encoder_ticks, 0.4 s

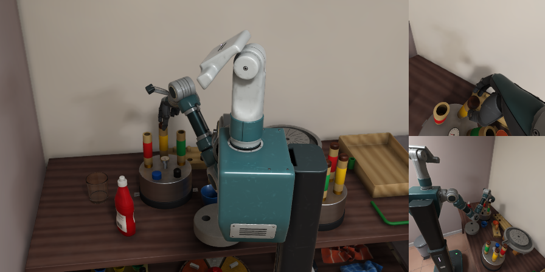R joints 2 33 60 109 11 -98 31, 306 -644 1088, 22 2 -97, 17 -98 2, 40, tips 15 19 124, 23 74 126, 6 73 125, -10 40 60, -22 39 55. Torso joints 827. Base. Camera 127 1001 2010, 1 -86 -51, -100 -2 1
2076,2423,2726,3287,2169,934,2396,40,15,19,124,23,74,126,6,73,125,-10,40,60,-22,39,55,827,0,0,2048

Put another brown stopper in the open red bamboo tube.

2079,2464,2760,3267,2214,910,2351,40,15,19,124,23,74,126,6,73,125,-10,40,63,-21,40,56,827,0,0,2048
